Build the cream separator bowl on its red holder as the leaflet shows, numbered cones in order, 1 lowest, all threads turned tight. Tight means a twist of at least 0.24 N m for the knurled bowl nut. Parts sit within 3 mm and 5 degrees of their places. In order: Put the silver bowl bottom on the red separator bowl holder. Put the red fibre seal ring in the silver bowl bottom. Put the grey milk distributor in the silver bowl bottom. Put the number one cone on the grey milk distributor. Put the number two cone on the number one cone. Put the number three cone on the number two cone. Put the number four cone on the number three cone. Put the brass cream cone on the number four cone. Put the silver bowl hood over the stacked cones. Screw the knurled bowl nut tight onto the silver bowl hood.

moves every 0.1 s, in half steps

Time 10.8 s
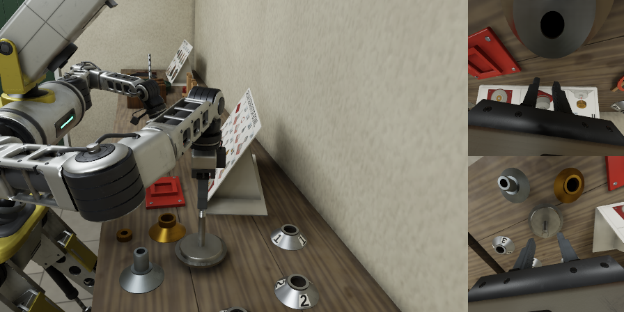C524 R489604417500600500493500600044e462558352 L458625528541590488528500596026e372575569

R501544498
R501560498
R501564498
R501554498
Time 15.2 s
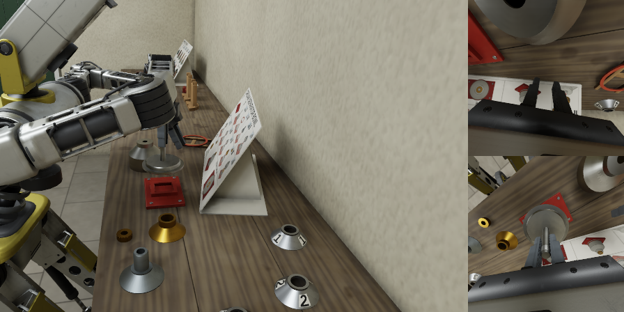C524 R456602486500600500510500599016e463550414 L464624540544590494513500599026e372575569

R500546500500532500500 L539498591500466496500
R498546499500524500500 L532496594500466496500
R498546499500514500500 L527496596500466496500
R500538500500506500500 L522502595502468494500e507506500
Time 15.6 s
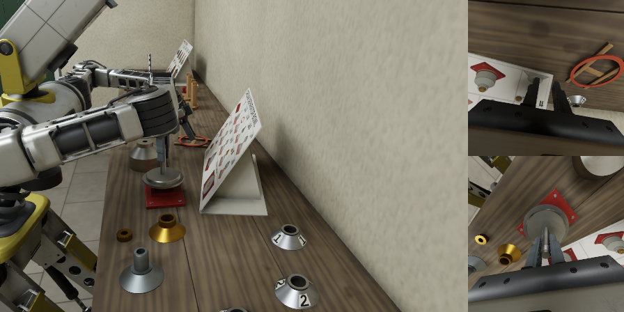C524 R456614486500600500528500596016e464555415 L471623561546588506487500599026e375574570

R500528500 L518510587503470495500
R500512500500500500500 L511520564502474497500
L507526538501482498500
L501526520501488498500
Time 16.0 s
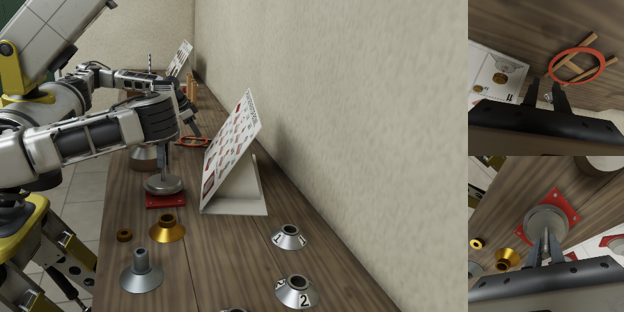C524 R456618486500600500529500596016e465557415 L474627575547587515469500595026e377574570

L500522507501492498500
L499512502
L498504499500498500500
hold
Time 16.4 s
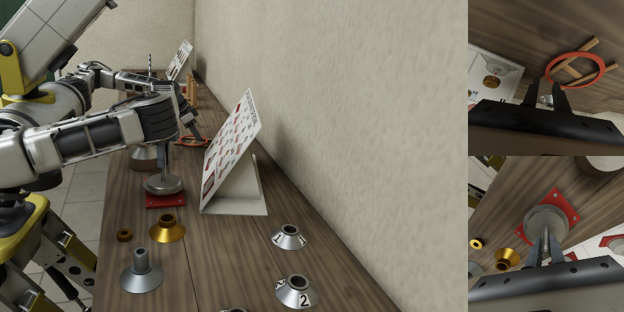C524 R456618486500600500529500596016e465557415 L474630576547587518465500594026e377574570

hold
L501516498
L501532498
R500498500 L501534498
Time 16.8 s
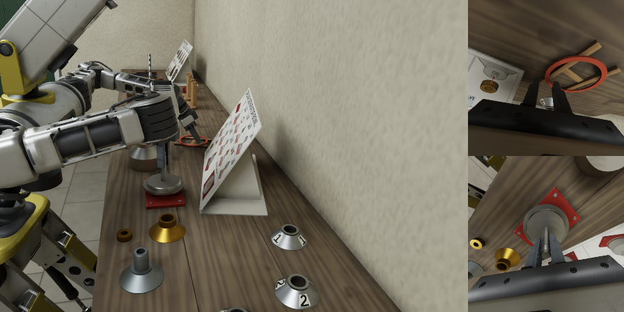C524 R456618486500600500529500596016e465557415 L474634576546587518465500594026e378574570

L501526498
L500514500
hold
hold
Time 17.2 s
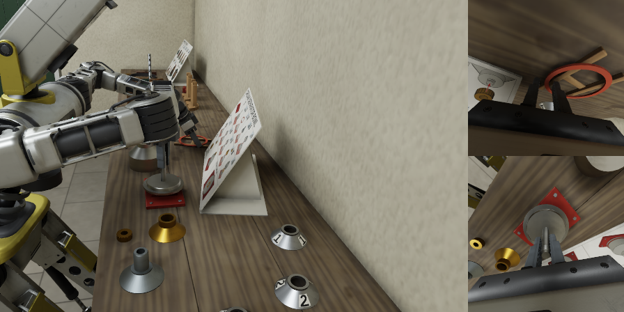C524 R456618486500600500529500596016e465557415 L475637576547587518465500594026e379574570

L500502500500500500474
hold
hold
hold
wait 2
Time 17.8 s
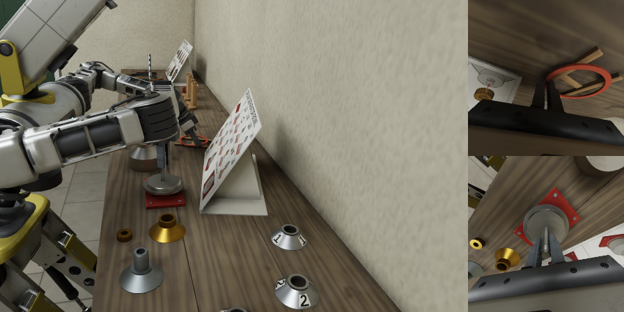C524 R456618486500600500529500596016e465557415 L475637576547587518465500594007e378574570

R500500500500500500516 L499480497
L502456494500498500500
L507436474500496500500
R500496500500500500512 L510430452500496500500
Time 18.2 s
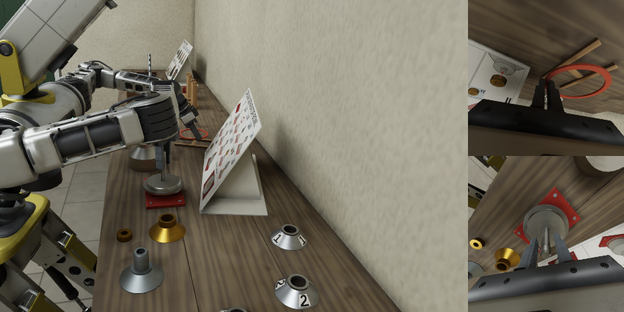C524 R456618486500600500529500596043e465557415 L475627572546587518463500593007e378574570

R499476497500498500500e497478498 L514436430500496500500
R500450496502494501500e497470493 L515446417500494500500
R503428485501488503500 L516456408500494500500
R505420470501484506500 L516464405500494500500
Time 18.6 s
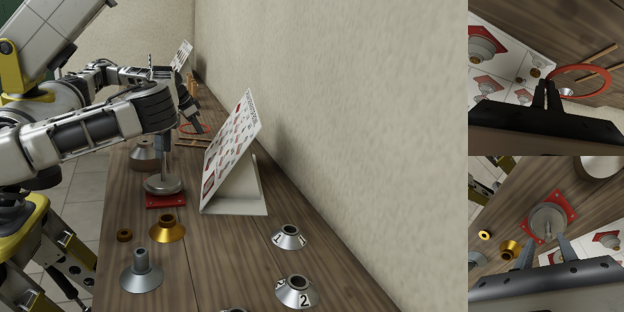C524 R457606484498600501523500597044e464552413 L478616554546587521459500591007e386572571

R507436448501482506500 L514468404500494500500
R510462425500480507500 L512470403500494500500
R513490409500480507500 L509472401500494500500e583478489
R513512402500480507504 L504474401500494500500e585470486
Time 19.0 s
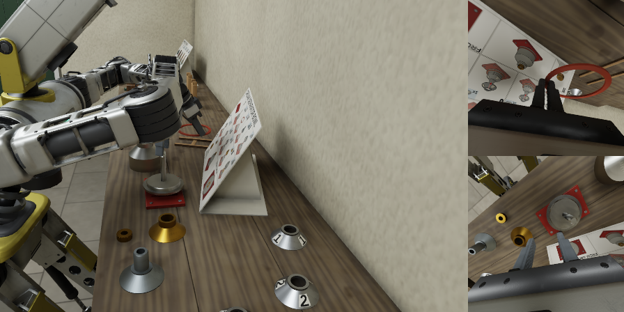C524 R459599467494600501508499600044e468550397 L480609532545586523455499589007e402569571

R513524399498478506500 L500474400500494500500
R510526399498478506506 L494478401499494502500
R507524397498480506500 L487478401497494501500
R505522396498480506504 L480480402498494499500
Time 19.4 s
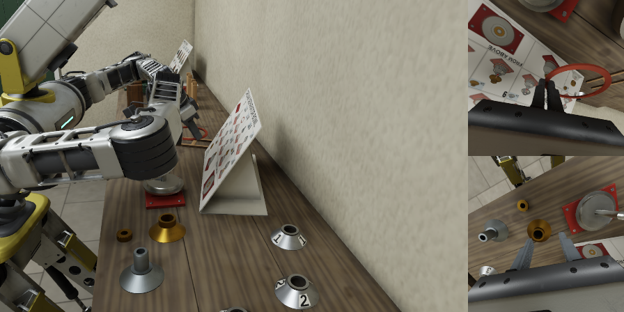C524 R461605444489599499492500600055e470556376 L478604511544587525451500587007e422563564

R502520397498478506500 L473482404500494500500e586464444
R500518396498478506504e473518404 L468484406500494500500e581456433
R499518395498478506500e465518406 L463486405500494500500e573440423
R498518396497478505500e460520410 L463490405499494502500e561424413
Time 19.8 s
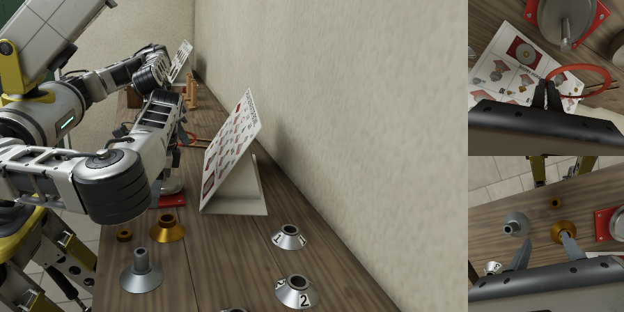C524 R461609421485599497475499597059e464561354 L471601490543586527447499585007e440553549

R497522398497478505500e454522416 L465498411499494502500e553434410
R497526401497478505500 L469510423e540446412
R497528415497480505500 L480536454500498500500e529476440
R497530434498484503500 L492560483498498499500e523512467
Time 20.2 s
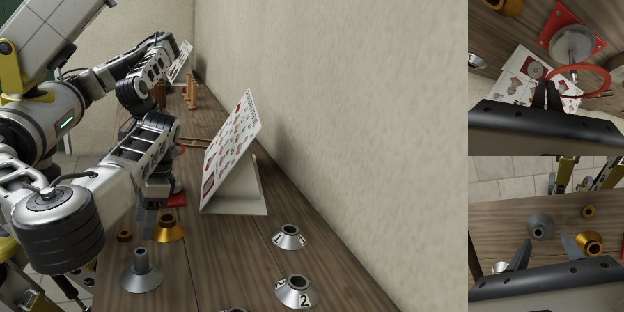C524 R460615401483598493461500592059e453566337 L466606476542586529445499583007e450541531

R500526462498490503500 L498576496
R501520484499494502500 L500576500
L500560500
L500540500
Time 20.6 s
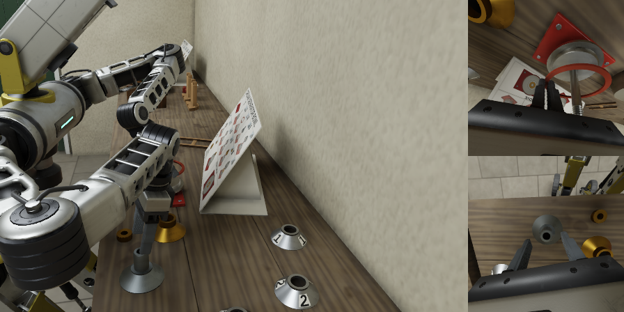C524 R460618398482598492457500590059e450568333 L466620476542586528444500583007e455549528

R499500502 L500520500
L500506500
hold
hold
R500516500 L497514498496500495500
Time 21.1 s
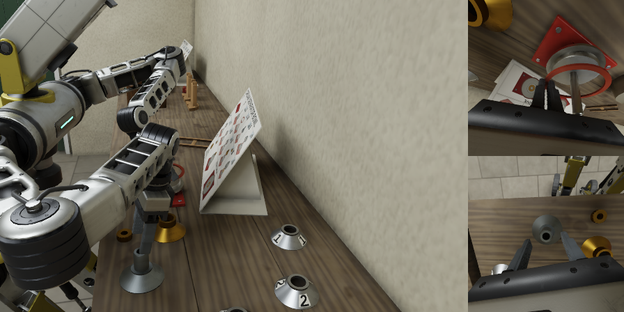C524 R460618398482598492457500590059e450568333 L466622476542586528445500583007e455551528

R500532500 L495530497489500491500
R500542500 L495532497491500492500
R500544500 L498524499
R500536500 L498514499
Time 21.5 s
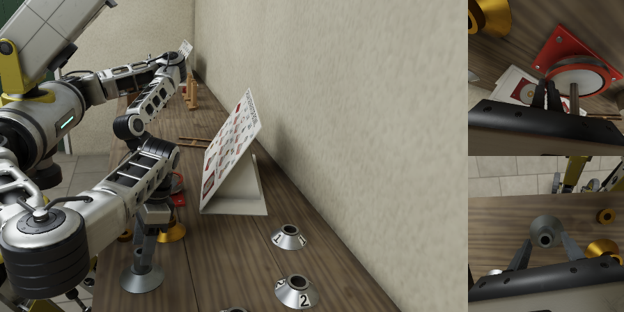C524 R460626398482598492457500590059e450572333 L465628476546585523445507583007e457555528

R498526499
R500512500 L500500500
R500504500
hold
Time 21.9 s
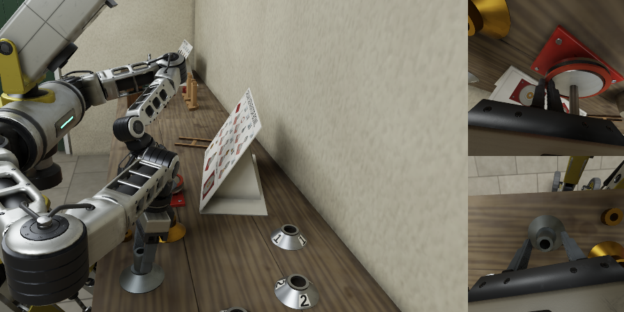C524 R460630398482598492457500590059e450574333 L465629476546586523445507583007e457555528

R500500500500500500460
R500500500500500500460
R500500500500500500460
R500500500500500500490
R500500500500500500490
R500500500500500500490
hold
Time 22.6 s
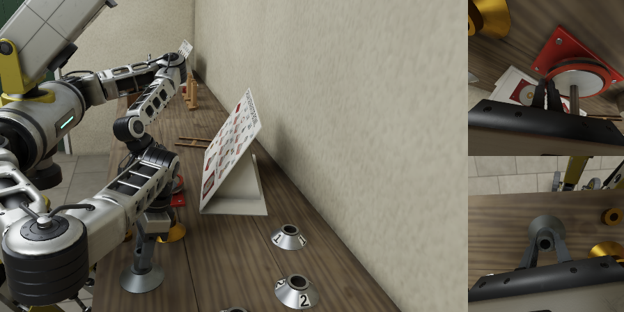C524 R460630398482598492457500590031e450574333 L465628476546586523445507583007e457555528

hold
hold
hold
L500500500500500500516
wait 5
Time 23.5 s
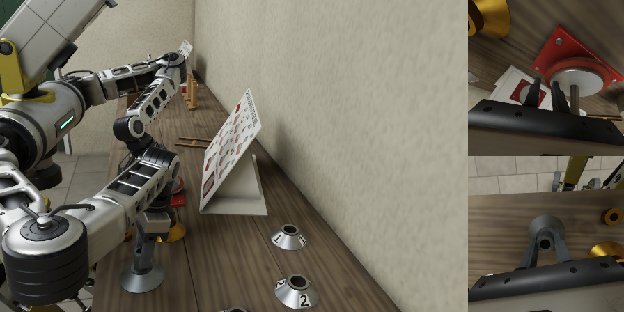C524 R460630398482598492457500590031e450574333 L465628476546585523445507583023e457555528

L500488500
L500462500
L502432508502500501500
L504410517502500504500
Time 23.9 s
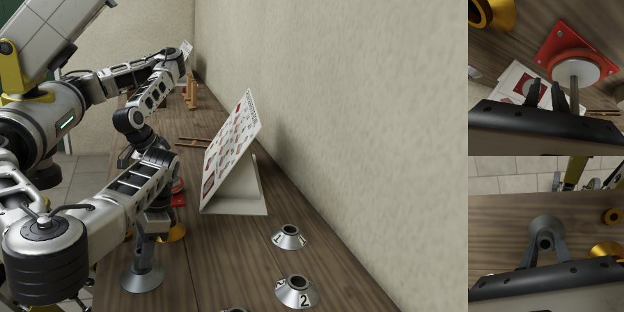C524 R460630398482598492457500590031e450574333 L465620476546586524445507583023e454551530

L506406532502498504500
L510412551502498504500e435460565
L513426572505498503500
L515444588
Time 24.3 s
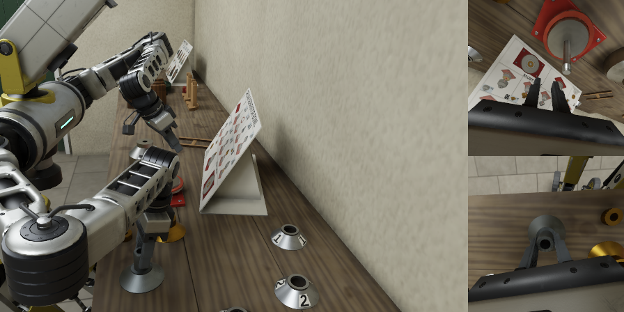C524 R460630398482598492457500590031e450574333 L467601487543586526444503583023e441542544

L516462598502500504500
L517480603504500505500
R500486500500502500500 L518492605503498502500
R501462503500504500500 L519502607503498502500
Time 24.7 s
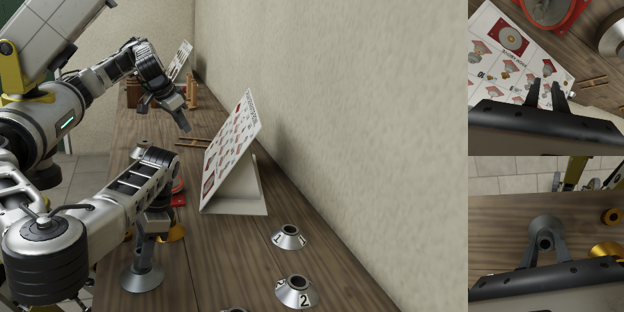C524 R460629398482598492457500591031e450574333 L470596509541587527443501582023e422551561

R500438519500508500500 L519508607502498501509
R499424542498514499500e531462534 L520512606
R497426567498518499500e543454551 L521514604502500501508
R495438585500520500500 L523514605501500503500
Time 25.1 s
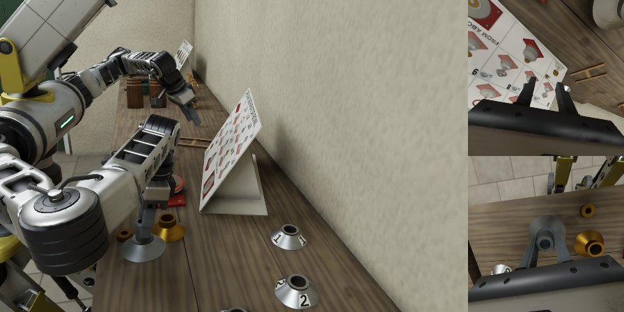C524 R460614406482598493466500594031e456566340 L475598532540587528443500582040e405562570

R494452594502522501500 L527514603499498502507
R496458599502522501500 L532514602
R496464602500520500500 L533516600500498500508
R495466604500520500500e530464593 L536516599
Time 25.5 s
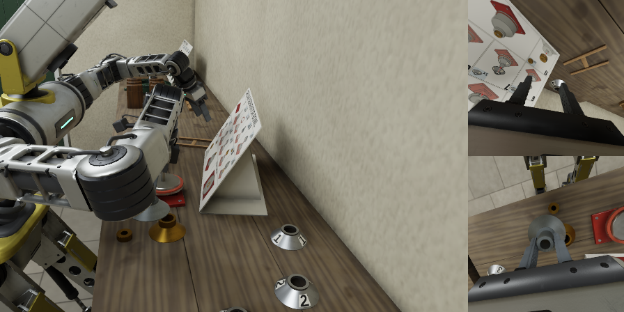C524 R459605428480598496482500598031e466560358 L481602555538588528442500581055e397568571

R495468604500520500500 L543516596500500500508
R495470604500520500500 L547516594500500500500
R495470604503522499500 L553518591499498502508e532486494
R495470604503522499500 L558518587e543476492
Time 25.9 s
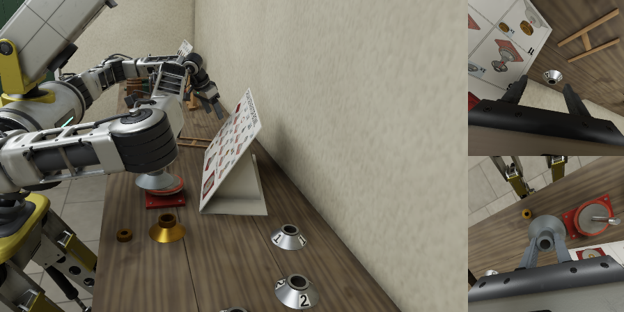C524 R457598451480598499498501600031e469553380 L491606576537589527441500581071e400567571

R495470604501520498500 L563518583e554480490
R494472606500520500500 L564524582500500500500
R494478606500522500500 L565534577
R496484602501522498500 L565540573500498500500
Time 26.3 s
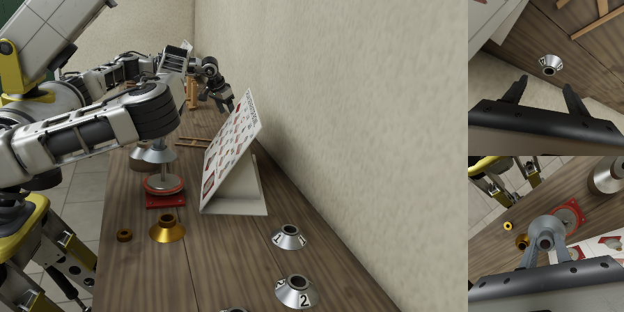C524 R456592474480598502514501599031e467548401 L504612595536589527440500580071e413564568

R498498582503516499500 L555550562
R499518547502510501500 L544560547500500500500
R501532517 L529560528500500500500
R502536504 L518548509
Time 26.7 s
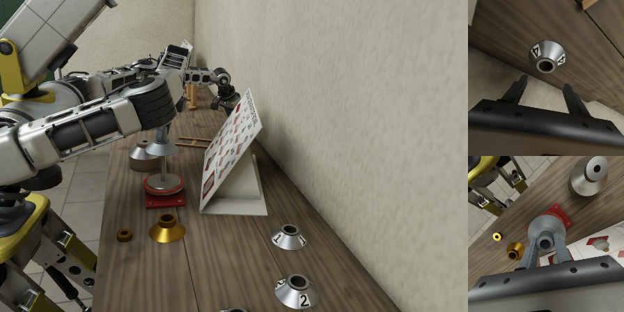C524 R456595486480598504522500597031e464550412 L513624606535590527440499580071e428568561

R500528500 L509530501
R498514499
L502502497
hold
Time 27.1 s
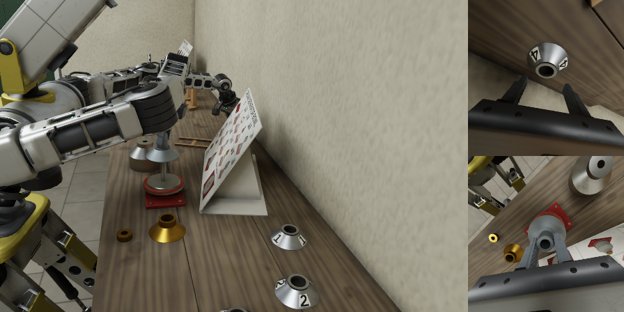C524 R456599486480598505522500598031e465552412 L514628606535590527440500580071e430570561

hold
hold
R503510499
R504522500501500503500
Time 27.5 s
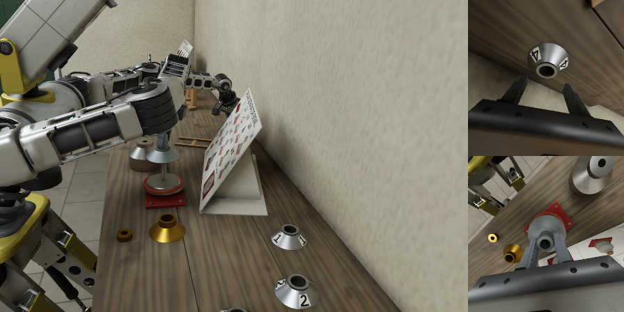C524 R456600486480598504522500598031e465552412 L514628606535590527440500580071e430570561

R503536499
R501546498
R500552500
R500552500
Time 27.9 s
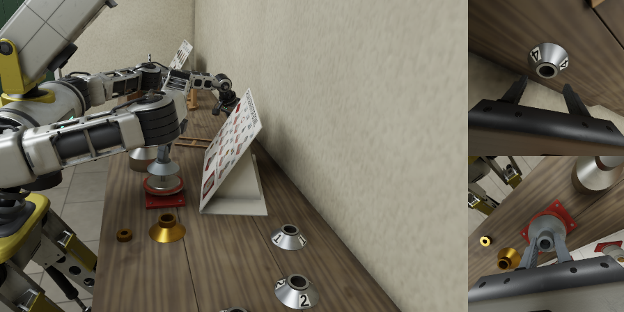C524 R456611486479598505522500598031e466557411 L514628606535590527440500580071e430570561

R500546500e503516499
R500538500
R500528500
R500518500
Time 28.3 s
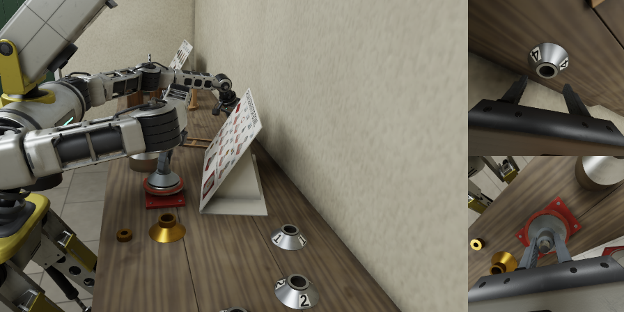C524 R456618486479598505522500598031e467561411 L514628606535590527440500580071e430570561

R500508500
hold
hold
R500500500499500502516
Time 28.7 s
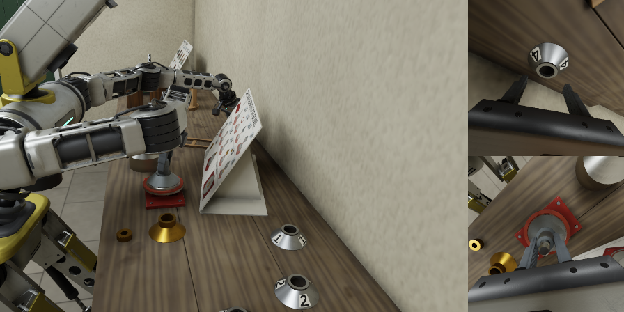C524 R456619486479598505522500598032e467561411 L514628606535590527440500580071e430570561

hold
hold
hold
R501488498501500498512
R501464498501498498500
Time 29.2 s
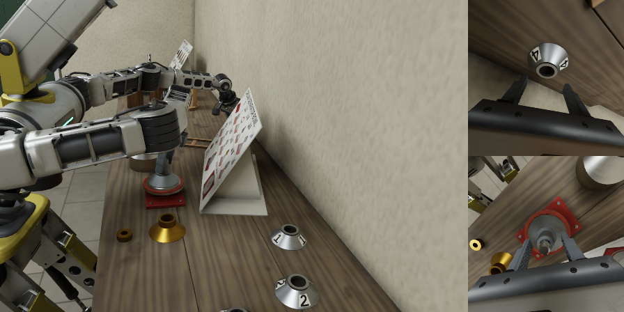C524 R456618486479598505522500598059e467561411 L514628606535590527440500580071e430570561

R510444488499496494500
R526440471498494492500
R541450450498492492500
R558470432498490489500
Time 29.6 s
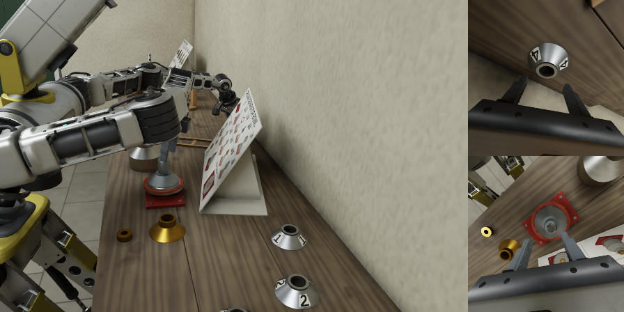C524 R461606480484599503518500598059e467554406 L514628606535590527440500580071e430570561

R568490420497488486500
R570504417497488486500
R572512418499488487503
R574518422499490487500
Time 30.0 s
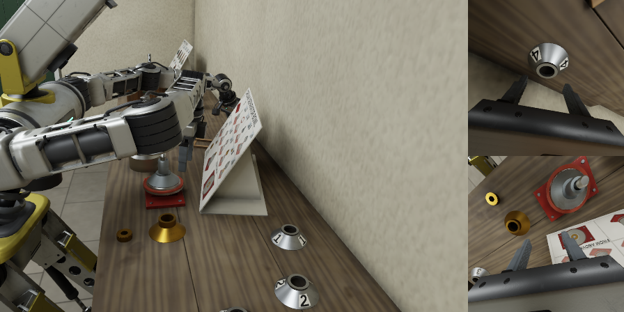C524 R477606462494600501509500600062e470553390 L514628606535590527440500580071e430570561

R580520428499490487500e502502442
R584520433499488487500
R588516440498488484505
R595518449498488484500
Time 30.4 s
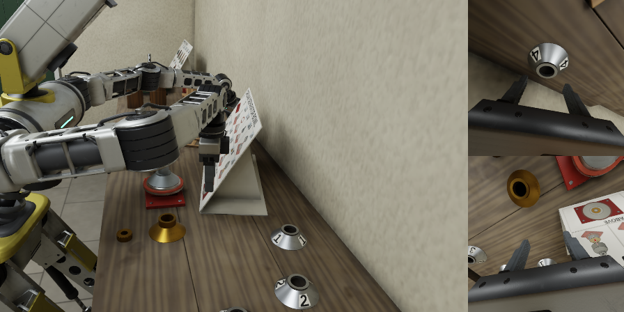C524 R495610447504600500500500600067e470555379 L514628606535590527440500580071e430570561

R600516459500488486503
R603514469501488484500
R607514478501486484503
R607514488501486484500
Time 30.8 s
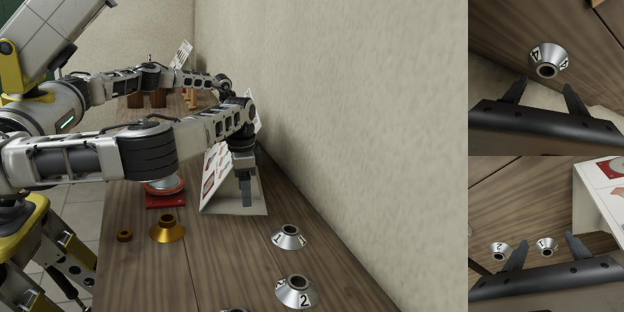C524 R517614440515599501491500600073e471559378 L514628606535590527440500580071e430570561

R607520493503488485500
R605526496504486483500
R590538496504488483500
R570546498503490485500
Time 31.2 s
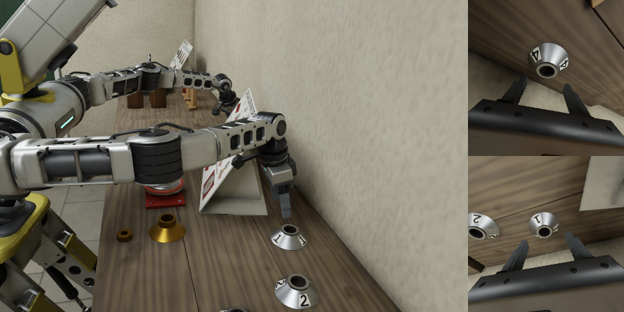C524 R539620438526597505481500598073e472565386 L514628606535590527440500580071e430570561

R545546500502492489500
R522536502503494492500
R507524504
R501510503501498498500
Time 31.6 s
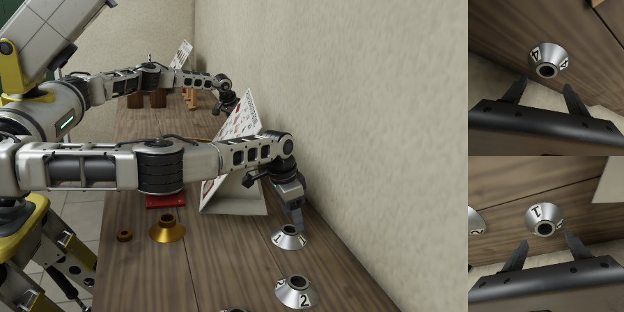C524 R546628437531595507477500597073e472571389 L514628606535590527440500580071e430570561

hold
hold
hold
R502514501
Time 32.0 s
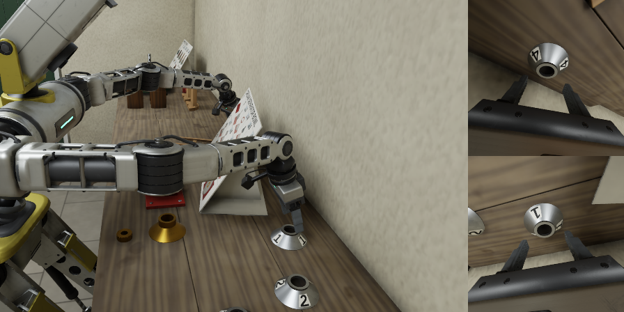C524 R546628438531595508476500597073e472571389 L514628606535590527440500580071e430570561

R503528499
R503530499
R502522501
R500514500
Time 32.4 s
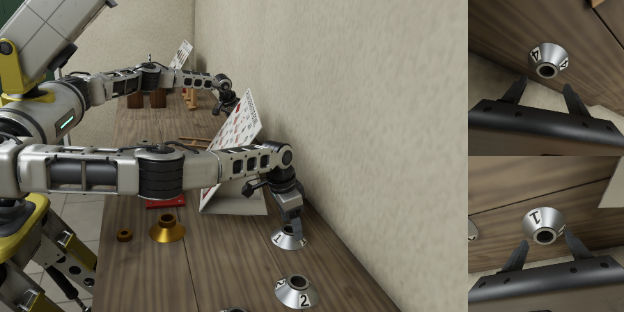C524 R546634438531595508476500597073e472574390 L514628606535590527440500580071e430570560

R500504500
hold
R500500500500500500460
R500500500500500500460
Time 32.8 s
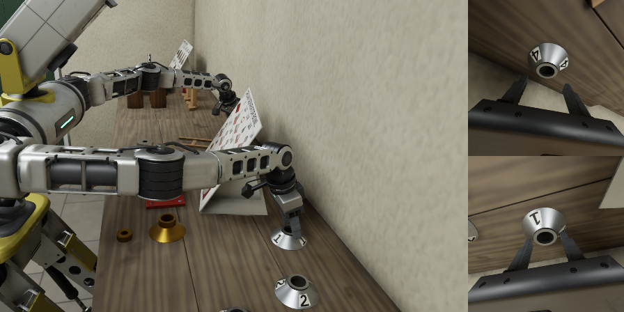C524 R546634438531595508476500597044e472574390 L514628606535590527440500580071e430570560

R500500500500500500460
R500502500500500500490
R500502500500500500490
R500502500500500500490
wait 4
R500476500
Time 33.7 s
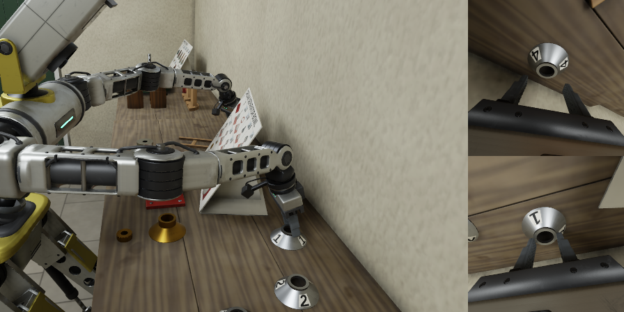C524 R546634438531595508476500597042e472574390 L514628606535590527440500580071e430570561

R494448501500498500500
R476424504500496500500
R453418506500494500500
R434422507500494500500
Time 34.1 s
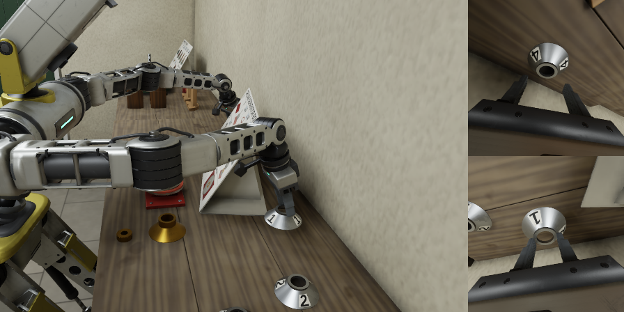C524 R539617439531595509473500596042e472566384 L514628606535590527440500580071e430570561

R418434509500494500500
R408448510499494502500
R404456512499494502500e485458460
R402462516500494500500
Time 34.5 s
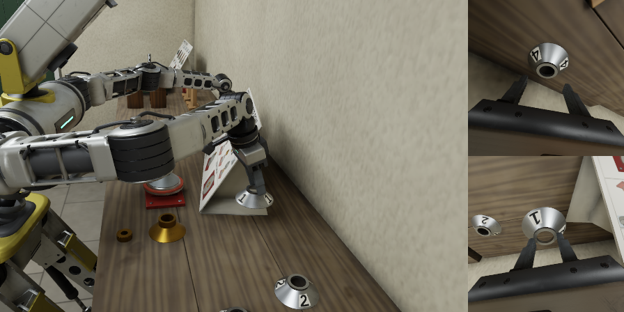C524 R519606441531595510469500595042e469556373 L514628606535590527440500580071e430570560

R400466519499494502500
R401470524501494503500
R403470533501492503500
R405472544500492500500
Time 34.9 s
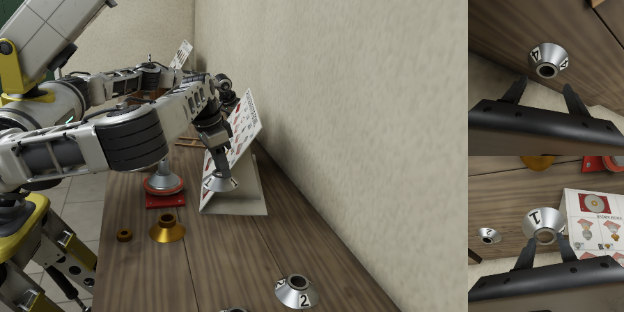C524 R498599447530595512464500593042e467550370 L514628606535590527440500580071e430570560

R408474550500494500500
R413478558499494502500
R420480565499492502500
R426480574502492501500e493472569
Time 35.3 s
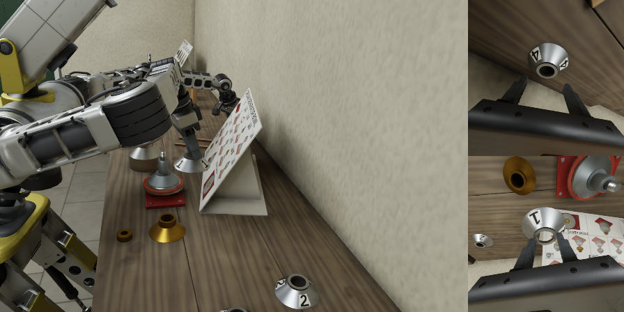C524 R479594460529595513459501591042e467544380 L514628606535590527440500580071e430570560

R430484579502494501500
R431488582500494500500
R434492581500492500500
R438502579502492501500
